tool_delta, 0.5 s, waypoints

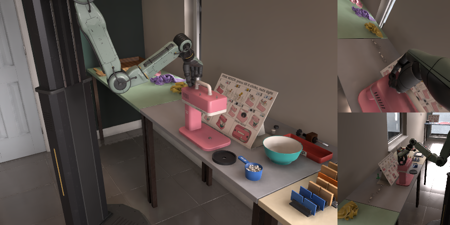R 101 479 1538, -1 100 0, 52 0 85, 7, tips 17 38 147, 22 75 149, 8 52 84, -13 49 74. Base. Camera 1549, -1 39 92, 100 3 0

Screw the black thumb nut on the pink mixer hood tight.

R500501499499500584493t505509498i500493498m500500493r500502494 B500500500
